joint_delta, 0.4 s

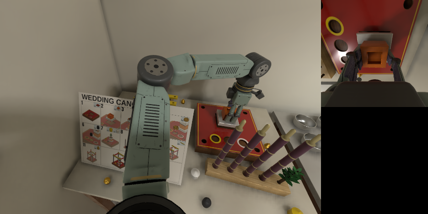R joints 8 107 97 85 72 85 24, 589 -444 865, 0 1 -100, 90 -43 0, 55. Torso joints 611. Base. Head -14 44. Camera 236 -20 1344, 69 -18 -70, -25 -97 0

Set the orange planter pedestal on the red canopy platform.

R502495505501504495493492 B500500500
